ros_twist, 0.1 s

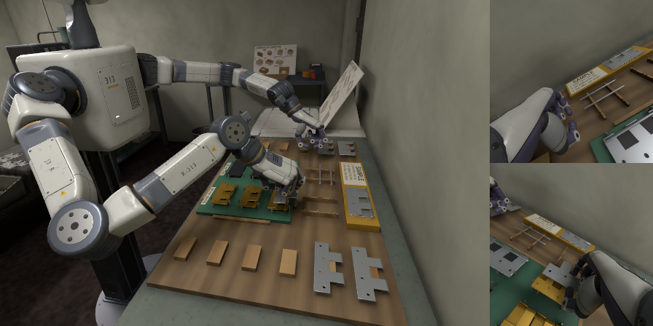R 608 -117 916, 1 26 -97, 100 5 2, 13, tips 17 28 107, 17 67 108, 6 45 63, -10 43 56, -22 42 51. L 677 163 907, 5 -25 -97, -99 8 -7, 3, tips 18 -34 107, 18 -61 108, 6 -43 74, -10 -41 66, -21 -39 60. Base. Camera 669 -704 1296, -23 86 -45, 97 22 -6

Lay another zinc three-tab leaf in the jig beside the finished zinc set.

right_twist: {linear: {x: -0.026, y: 0.220, z: 0.003}, angular: {x: 0.02, y: -0.01, z: -0.03}}
right_gripper: {position: 0.000}
right_thumb: {thumb_x: 0.000, thumb_y: 0.000, thumb_z: 0.000}
right_index: {index_x: 0.000, index_y: 0.000, index_z: 0.000}
right_middle: {middle_x: 0.000, middle_y: 0.000, middle_z: 0.000}
right_ring: {ring_x: 0.000, ring_y: 0.000, ring_z: 0.000}
right_little: {little_x: 0.000, little_y: 0.000, little_z: 0.000}
left_twist: {linear: {x: 0.059, y: 0.144, z: -0.003}, angular: {x: 0.00, y: 0.00, z: 0.00}}
left_gripper: {position: 0.004}
left_thumb: {thumb_x: 0.000, thumb_y: 0.000, thumb_z: 0.000}
left_index: {index_x: 0.000, index_y: 0.000, index_z: 0.000}
left_middle: {middle_x: 0.000, middle_y: 0.000, middle_z: 0.000}
left_ring: {ring_x: 0.000, ring_y: 0.000, ring_z: 0.000}
left_little: {little_x: 0.000, little_y: 0.000, little_z: 0.000}
cmd_vel: {linear: {x: 0.000, y: 0.000}, angular: {z: 0.00}}
